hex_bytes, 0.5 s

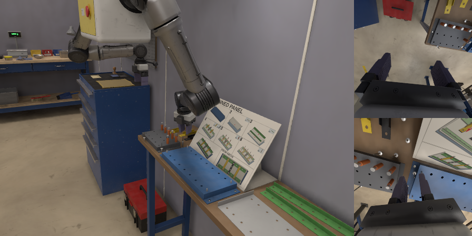R 58 509 1188, 10 98 14, 82 0 -58, 29. L -197 335 1475, 0 100 0, 48 0 -88, 94. Base. Camera 625, 1 35 94, 100 -3 0

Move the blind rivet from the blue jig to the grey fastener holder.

6E17E78E681F83C757CF8800800800800800800000800800800
